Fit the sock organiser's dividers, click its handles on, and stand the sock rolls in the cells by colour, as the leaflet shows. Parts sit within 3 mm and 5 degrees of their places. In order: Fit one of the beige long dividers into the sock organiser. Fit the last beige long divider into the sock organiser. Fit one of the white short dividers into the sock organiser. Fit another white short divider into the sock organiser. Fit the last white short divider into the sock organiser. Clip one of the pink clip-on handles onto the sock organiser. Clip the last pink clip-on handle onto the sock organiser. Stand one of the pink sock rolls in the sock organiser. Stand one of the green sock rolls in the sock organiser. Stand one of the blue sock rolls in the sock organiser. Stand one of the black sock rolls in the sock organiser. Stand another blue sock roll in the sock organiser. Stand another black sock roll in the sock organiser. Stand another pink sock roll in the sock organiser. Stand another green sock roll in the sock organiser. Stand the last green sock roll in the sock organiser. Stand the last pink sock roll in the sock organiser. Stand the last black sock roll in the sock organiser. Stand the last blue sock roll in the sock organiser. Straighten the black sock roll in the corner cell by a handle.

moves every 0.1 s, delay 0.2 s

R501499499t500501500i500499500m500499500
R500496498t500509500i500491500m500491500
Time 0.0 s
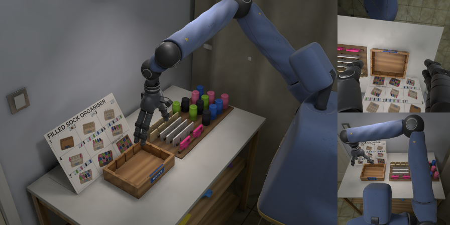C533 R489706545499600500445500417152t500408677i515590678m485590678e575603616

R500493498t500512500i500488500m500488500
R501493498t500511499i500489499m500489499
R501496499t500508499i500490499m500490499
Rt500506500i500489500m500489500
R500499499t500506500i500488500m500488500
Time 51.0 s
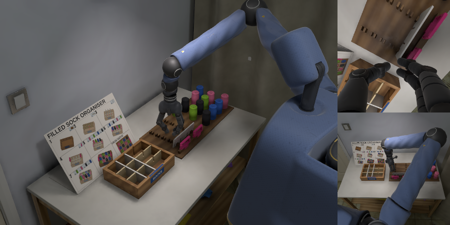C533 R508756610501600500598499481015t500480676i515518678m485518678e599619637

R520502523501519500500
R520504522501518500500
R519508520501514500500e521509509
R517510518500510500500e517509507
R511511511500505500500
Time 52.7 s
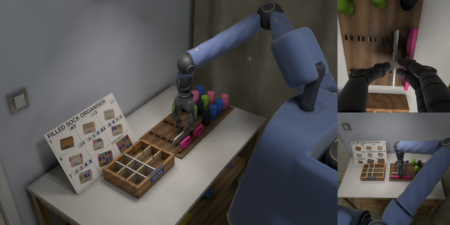C533 R524764628500600500581500442015t500480676i515518678m485518678e618626645

R501511499t500505500m500494500
R500506499i500495500m500494500
R499501498t500505500i500495500m500494499
Rt500505500i500495500m500494500
Rt500499500i500495500m500499500
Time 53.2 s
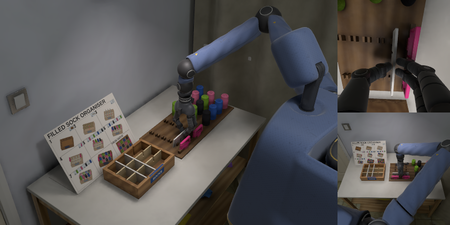C533 R524770628501600500581499442007t500485676i515514678m485513678e617631647

R500499499t500503499i500498499m500497499
R500498499t500509496i500495497m500493496
R500489499t500515493i500492496m500490495
R499477498t500515493i500490496m500489495
R496467494501496500500e502479494
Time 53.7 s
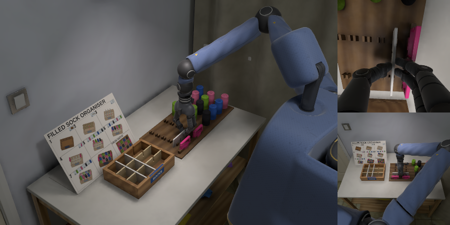C533 R524770628500600500581499442002t500486677i515511678m485510678e617631647

R492463490501491500500i500490496e496476491
R487469486501485500500e491479491
R485479483500482500500e485486491
R483487481500481500500
R483490480501481500500
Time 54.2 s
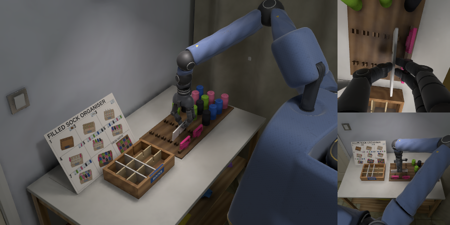C533 R521756624500600501588501452001t500487676i515511678m485510678e617621643

R483491479501480500500
R482493479501480500500
R482495479500481500500
R482496479500481500500
R482497479500481500500e478494489
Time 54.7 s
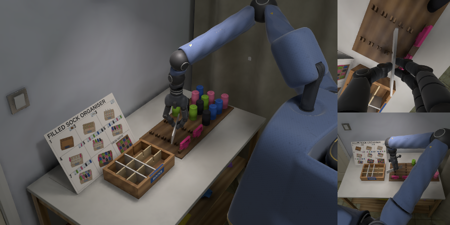C533 R512751615499600502599501486001t500487676i515511678m485510678e606615638

R481498479501481501500
R481498479501481501500
R482499479501480500500
R482499479500480500500
R481499479500481501500
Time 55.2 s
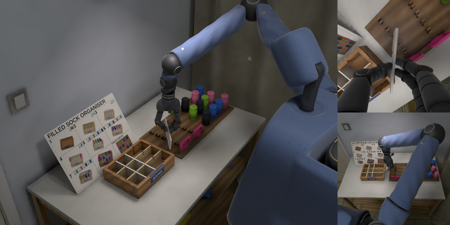C533 R503750604499600503598501520001t500487676i515511678m485510678e595612632

R482498479501481501500
R482498478501481501500e478495486
R482498478501481500500
R482499479500481500500
R482500480500481501500
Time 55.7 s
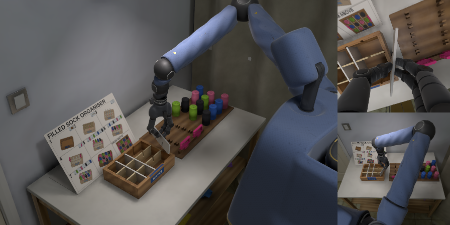C533 R493750594497600503585501553001t500487676i515511678m485510678e583609625

R482500479500481501500
R481500478501485501500
R482501479501489500500
R487503484500494500500
R493503491
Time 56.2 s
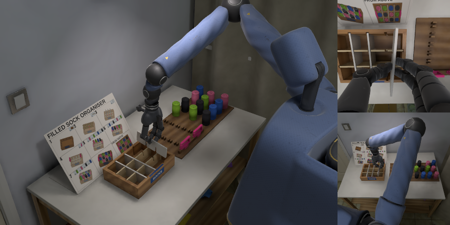C533 R483751583496600503563500578001t500487676i515511678m485510678e573608618

R497502496
hold
hold
hold
hold
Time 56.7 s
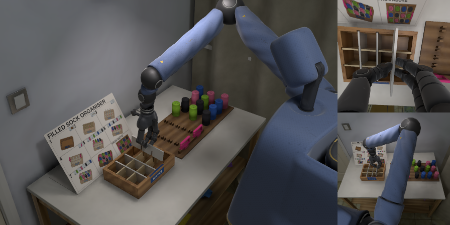C533 R479752579496600503559500581001t500487676i515511678m485510678e568609615

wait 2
R501499499503500499500
R501499499505499498500
R500499498505499497500
R500499498505500497500e486495485
R500501498504500498500
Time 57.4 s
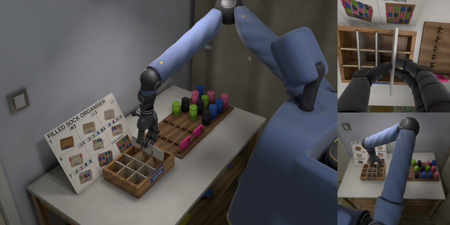C533 R480752579497600506558497581001t500487676i515511678m485510678e566608613

R500503499
R501507499
R501509499
R501506498
R502502497
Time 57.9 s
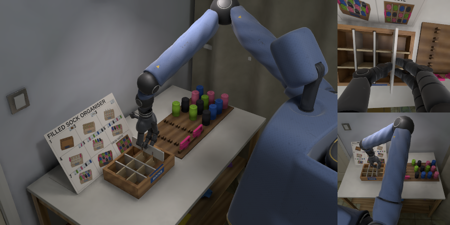C533 R480754579500599511558491581001t500487676i515511678m485510678e562608609

R502502497500500500500
R501506498499500499500
R499511499498500498500
R498514500498500497500
R498515500498500497500
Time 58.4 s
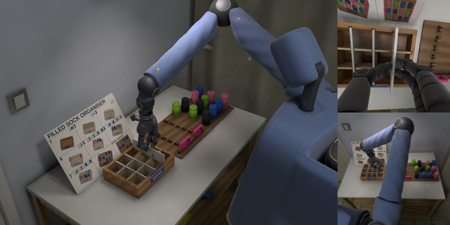C533 R480757579500599511558491581001t500487676i515511678m485510678e561610610

R498516500
R499516499
R499515499500500500500
R500510499
R500506499
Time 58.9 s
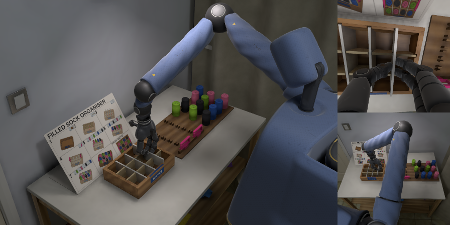C533 R479766579504600508557491581001t500487676i515511678m485510678e557617610

R500502498
hold
hold
hold
Rt500507497i500495498m500494498
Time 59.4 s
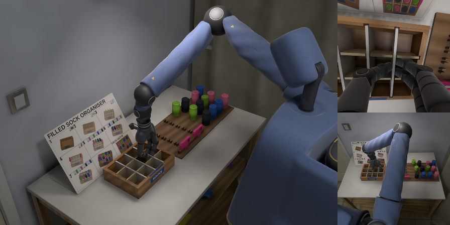C533 R479769579504600508557492581001t500487676i515511678m485510678e556619611

R500498499t500499500i500499500m500499500
Rt500498500i500502500m500502500
R500497499t500498500i500503500m500503500
R500492499t500497500i500504500m500504500
R501484499t500501500i500500499m500500499
R505477501500502500500t500492500i500508500m500509500e509485500
R510474505500505500500t500493500i500508500
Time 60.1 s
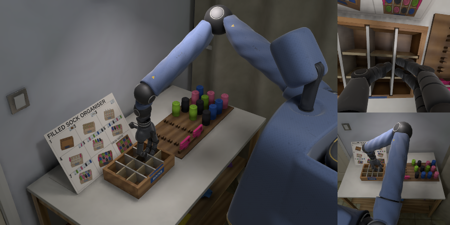C533 R479766579504600508557492582008t500483676i515514678m485514678e558617611

R514479509500510500500
R517489510500515500500
R517495511500518501500t500499500
R516497510500518501500m500501500
R517498509500518500500
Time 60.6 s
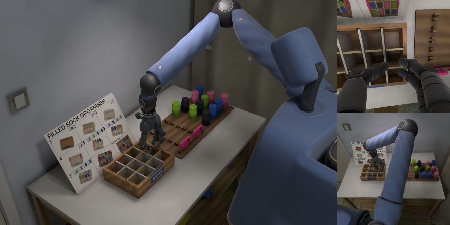C533 R487758584504600507573493568023t500476677i515522678m485522678e567612616

R517499509500518500500
R517499509500519501500
R517499509500519501500
R516499510500518501500e518505514
R516499510500518501500e518505513
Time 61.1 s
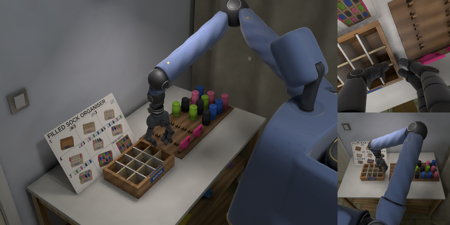C533 R496758590504600505591495540024t500476677i515522678m485523678e577615624

R516499509500518501500e519505513
R517499509500518500500
R517498509500518500500
R517498509500518501500
R516499509500518501500
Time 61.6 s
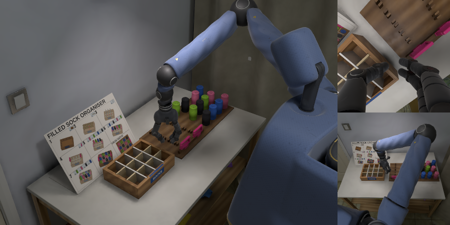C533 R503758595504600503599496512024t500476677i515522678m485523678e585616630

R516499509500518501500
R516499509499519501500
R517500510499519501500
R517500510500518500500e521507511
R517500509500518500500e519505509
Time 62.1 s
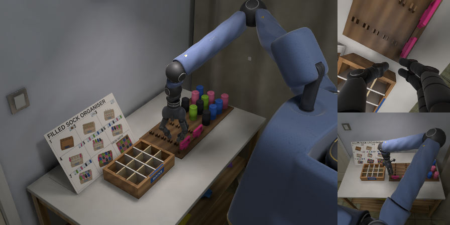C533 R513758601502600501597499475024t500476677i515522678m485523678e600620638

R516501508500518501500e520506509
R517502509500518501500
R517504510500515501500
R516506509500511500500
R511507506
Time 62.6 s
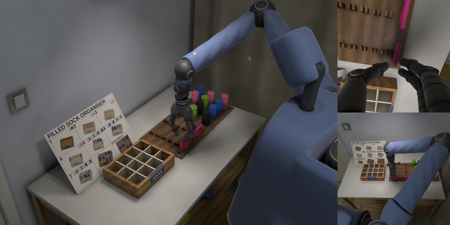C533 R521759606500600500585500448024t500476677i515522678m485523678e608622642

R505506502500502500500
hold
R500500499
hold
hold
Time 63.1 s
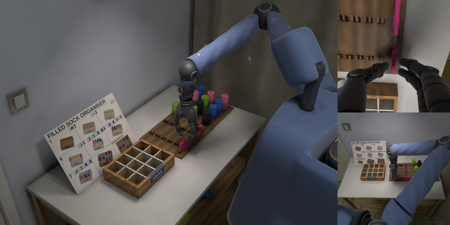C533 R525762609500600500581500442024t500476677i515522678m485523678e614626644

hold
R500504499
R499510499
R499514499501499500500
R500514499t500504500i500497500m500495500
R500511498t500505500i500496500
R500506498t500505500i500496500m500495500e497504500
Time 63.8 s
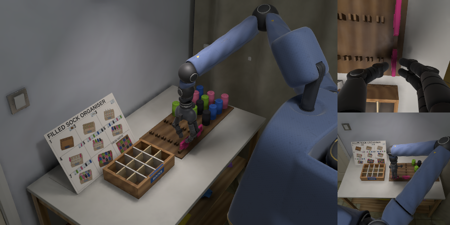C533 R525766609500600500581500442024t500476677i515522678m485523678e612628645

R500502498500500500500t500505500i500496500m500495500
Rt500505500i500496500m500495500
Rt500505500i500496500m500495500
Rt500499500i500496500m500499500
R500497499t500505498i500497499m500495498
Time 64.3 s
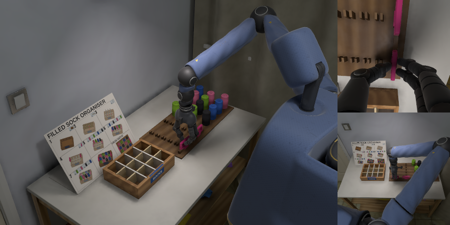C533 R525770609500600500582500442010t500483677i515517678m485516678e611630645

R500490499t500513494i500492496m500489495
R498479497500501500500t500521490i500487494m500484493
R492468491500504500500t500521490i500486494m500484493
R485463485500509500500i500485494m500484493
R479470479500514499500t500519491e482486490
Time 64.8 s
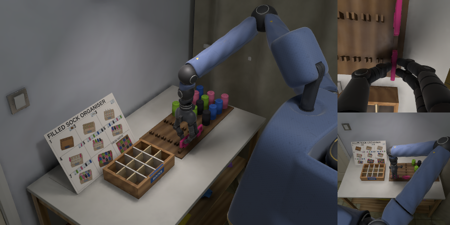C533 R524766608500600500581500442007t500485676i515515677m485514678e612628645

R475479476500517499500e474491489
R473488474500518500500e472498490
R472492474501518500500
R473495473500518500500
R472495473500518500500
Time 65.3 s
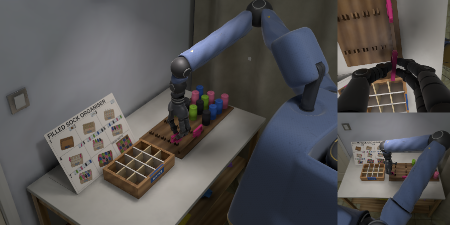C533 R514753598500600500565500424006t500486676i515515677m485514678e603621639

R473497473500518500500
R473499472500518500500e469507488
R472500472500518500500e469507487
R472499473501519501500e469507486
R472499473501519501500
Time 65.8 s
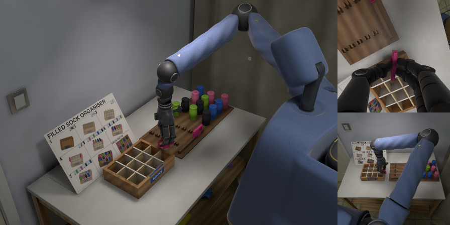C533 R498752583501600500533500406006t500486676i515515677m485514678e583624632

R473499473500518501500
R473499473500518500500
R472499473500518500500
R472499472500518500500e470509481
R472499473501518501500e471508480
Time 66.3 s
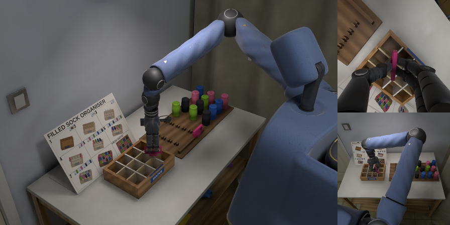C533 R485752571500600500503500400006t500486676i515515677m485514678e570628625

R472498473501519501500e472503478
R473499473500519501500e472494473
R473499473500518500500e473495473
R473499473500517500500e474504476
R472500472500517501500e474511477
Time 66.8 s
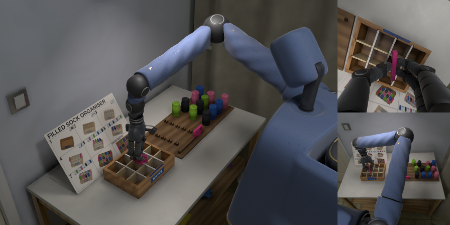C533 R469752556500600500467500406006t500486676i515515677m485514678e552628610

R472500473500516501500
R475501475500512501500
R478502478500507501500
R485503484
R492504491501501500500
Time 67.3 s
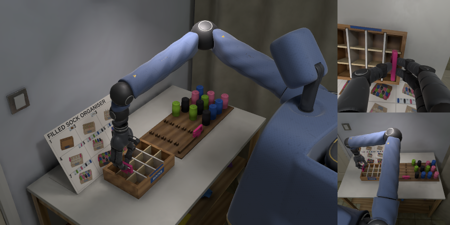C533 R456752544500600500444500417006t500486676i515515677m485514678e542632601

R498502497
hold
hold
hold
hold
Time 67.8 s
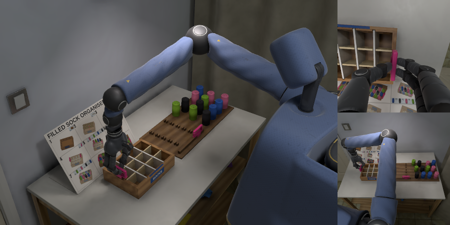C533 R451754540500600501441501419006t500486676i515515677m485514678e537634596

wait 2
R502501500499499501500
R503502501498499502500
R502504501497499501500
R501504500
R500505499
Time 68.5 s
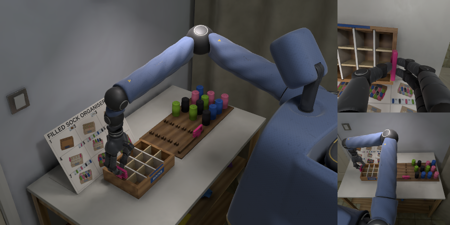C533 R452755540499600499442499418006t500486676i515515677m485514678e539635598

R500505499500500501500
R501506499
R501507499
R501507499
R500507499
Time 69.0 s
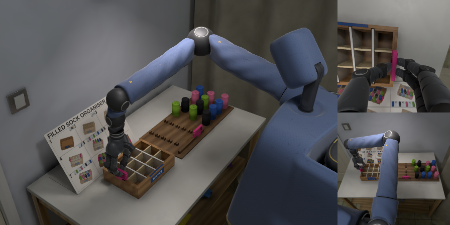C533 R452758541498600497443497418006t500486676i515515677m485514678e539638600

R500507499e497503498
R501509499
R501509499
hold
R500504498
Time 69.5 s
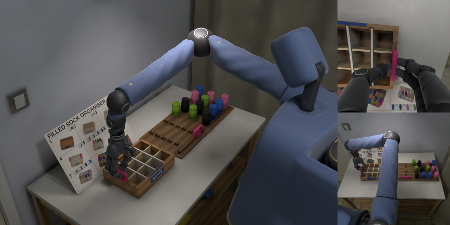C533 R452760541498600497443497418006t500486675i515515677m485514678e539638600

R500501498
R500499498
R501497498
hold
hold
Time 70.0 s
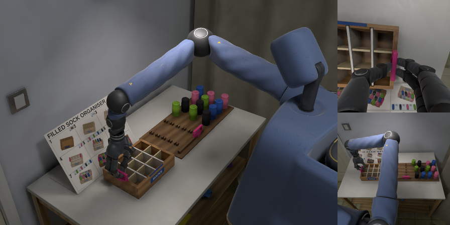C533 R452760541498600497443497418006t500486676i515515677m485514678e539638600

Rt500515494i500489496m500488496
R500499498t500505498i500496499m500496499
Rt500499500i500501500m500501500
R500498499t500498500i500502500m500502500
R501493499t500497500i500503500m500503500
R502486500t500501499i500500499m500500499
R507479506500499500500t500497500i500504500m500505500
R515476515500498500500t500495500i500504500m500506500
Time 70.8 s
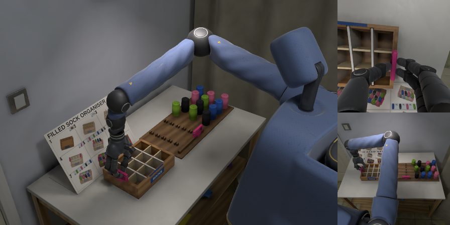C533 R452759541498600497443497418012t500482676i515517678m485516678e539638600

R526482527500493500500t500494501i500504501
R535491535500487499500i500503500e533486529
R538498538500483499500e535487529
R537498536501482500500t500499500i500501500e534489527
R536499535501481500500e534491526
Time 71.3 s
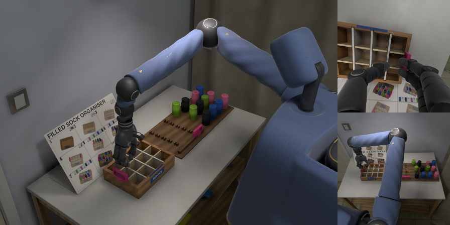C533 R462751551498600497451497413022t500477677i515521678m485522678e550630610

R535499535500481499500e534491524
R535499535500481499500
R535499535500480499500
R536499535501480499500
R535498535501481500500e537491518
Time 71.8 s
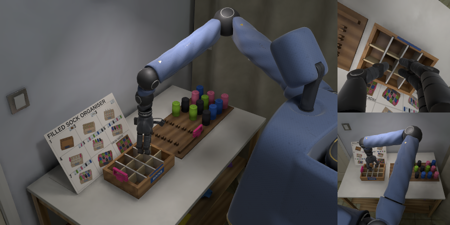C533 R483750572499600498487498401024t500476677i515522678m485522678e573623626

R535498535501481500500e538490517
R535499534500481500500e538492516
R535499535500481499500
R535499535501481499500
R535499534501481500500
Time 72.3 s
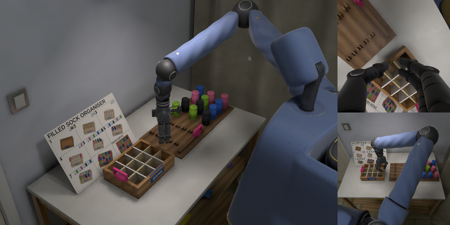C533 R500750589499600498519499402024t500476677i515522678m485522678e590619633

R535499533501481500500e539494511
R535499534500481500500e538494509
R535500534500481499500
R535502535501481499500
R534505535501481500500e539512512
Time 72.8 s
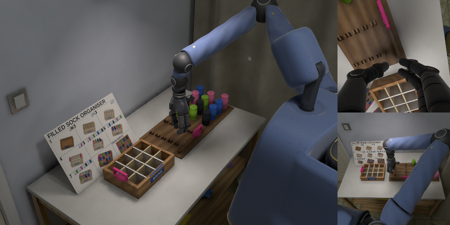C533 R518751608499600499552499414024t500476677i515522678m485522678e611616640

R534508535501481500500e543521515
R534512534501483500500
R528517527501488500500e530521511
R520520519501493500500e522530512
R510518509e513528510
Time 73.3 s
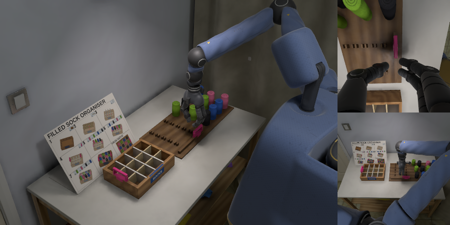C533 R538755629500600500579500438024t500476677i515522678m485522678e636623647

R504512503
R501504499
R500500498
hold
hold
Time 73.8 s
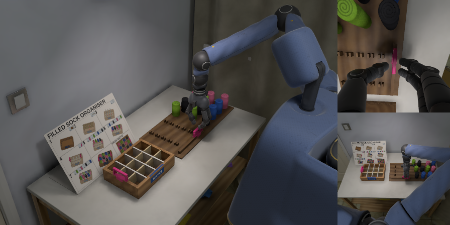C533 R542763633500600500581500442024t500476677i515522678m485522678e639630649

hold
R500504498500499500500
R500509498500498500500
R500514498
R500514498500499500500t500504500i500497500m500496500
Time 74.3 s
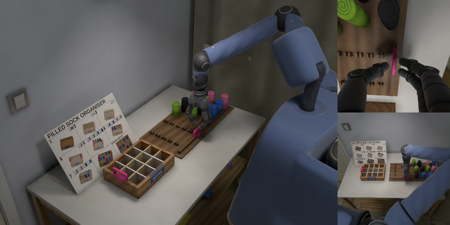C533 R542764633500600500582500442024t500476677i515522678m485522678e639631650

R500511498t500505500i500496500m500495500
R500506499t500505500i500496500m500495500
Rt500505500i500496500m500495500
Rt500505500i500496500m500495500
Rt500505500i500496500m500495500
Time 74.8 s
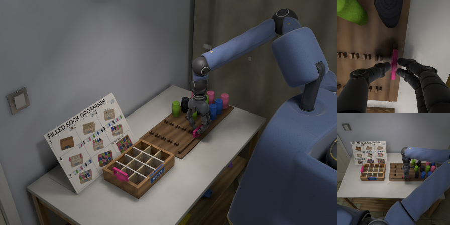C533 R542770633500600500582500443014t500481677i515519678m485518678e637635651

Rt500499500i500495500m500499500
R500497498t500505498i500497499m500496498
R500489498t500513494i500492496m500490496
R498479498500501500500t500521490i500487494m500485494
R493470494500506500500t500521490i500486494m500484493e499485496
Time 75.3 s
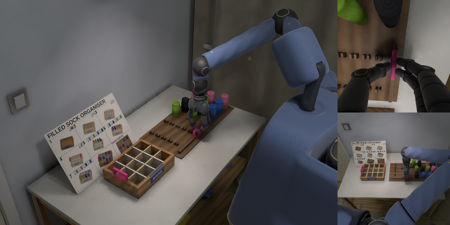C533 R542770633500600500582500443009t500484677i515515678m485514678e637635651

R489468490500512499500i500485494e493484495
R485473487500517499500t500519491e488490496
R482481485500519499500e484495497
R481488485500519500500e481497497
R480491484500519500500e481500498
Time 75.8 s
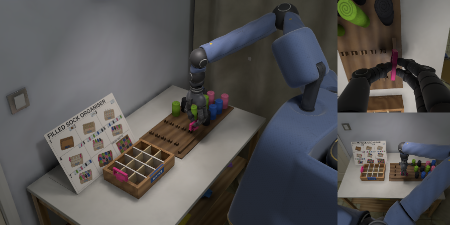C533 R537756629500600500570500429006t500486676i515515677m485514678e635628649

R480492483500519500500
R480494482500519500500
R478495483500519500500
R479496483500519500500
R479497483501519500500
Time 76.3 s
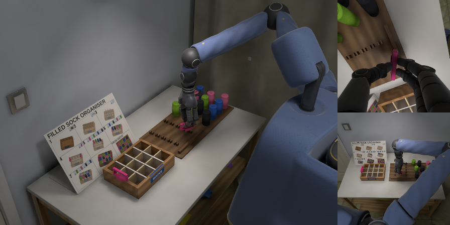C533 R527752621500600500542500409006t500486676i515515677m485514678e625627647

R479498483501519500500e477503496
R478498482500519500500
R479498482500519500500
R479499483500519500500
R479499483500519500500
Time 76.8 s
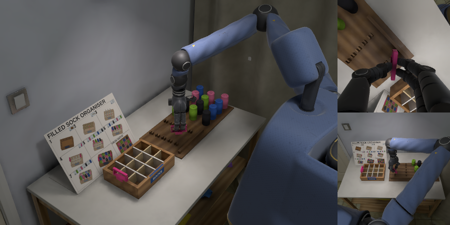C533 R515752612500600500508500400006t500486676i515515677m485514678e613628645

R479499483500519500500
R479499482500519500500e477503493
R479499482501519500500e476495490
R480499482501518500500e475489487
R479498483500518500500e477494489
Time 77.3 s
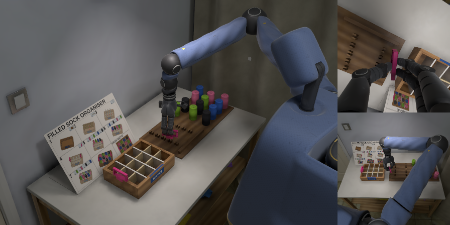C533 R503752603500600500470500405006t500486676i515515677m485514678e598630640

R479499483500518501500e478503491
R479501483500516501500e478508492
R479502483500512500500
R484502487500507500500
R490504490
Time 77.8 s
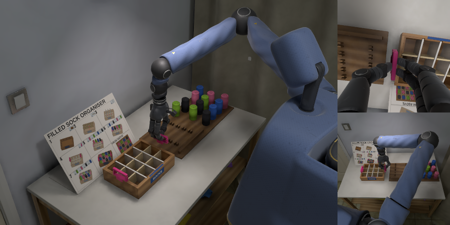C533 R493753595500600500445500416006t500486676i515515677m485514678e588629636

R496502495
hold
hold
hold
hold
